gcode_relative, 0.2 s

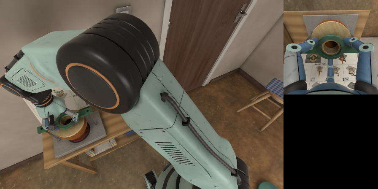R 390 395 177, 0 0 -100, 45 89 0, 75, tips 0 -45 146, 39 22 146, -41 23 146. Base. Camera 39 183 706, 54 -22 -82, -38 -93 0

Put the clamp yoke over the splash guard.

G91 G1 X0.0 Y0.1 Z-8.4 A0.0 B0.0 C0.0 S60.2
